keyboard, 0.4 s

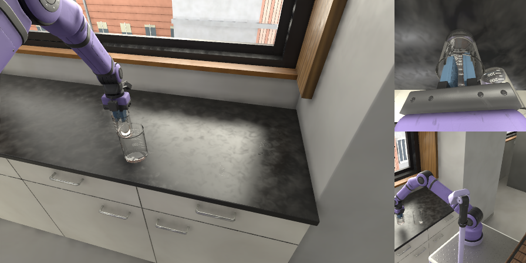R -317 497 750, 0 100 0, 100 0 -5, 14. Camera 578, 0 61 79, 100 0 0

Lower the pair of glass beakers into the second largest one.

> a1 f1 w1 z7
